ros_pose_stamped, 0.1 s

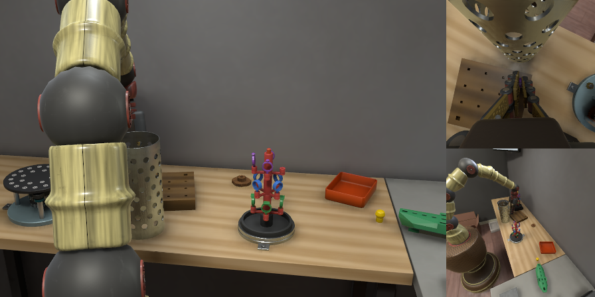R 591 -31 56, -30 -6 -95, -20 98 0, 5. Base. Camera -527 -82 606, 91 -14 -38, -15 -99 0
pose: {position: {x: 0.5911, y: -0.0306, z: 0.0557}, orientation: {x: 0.098, y: -0.983, z: 0.017, w: 0.152}}
gripper: {position: 0.0048}
base: {forward: 0.0000, left: 0.0000, turn_left: 0.000}

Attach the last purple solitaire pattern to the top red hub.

pose: {position: {x: 0.5917, y: -0.0308, z: 0.0654}, orientation: {x: 0.098, y: -0.983, z: 0.015, w: 0.152}}
gripper: {position: 0.0000}
base: {forward: -0.0001, left: 0.0001, turn_left: 0.000}
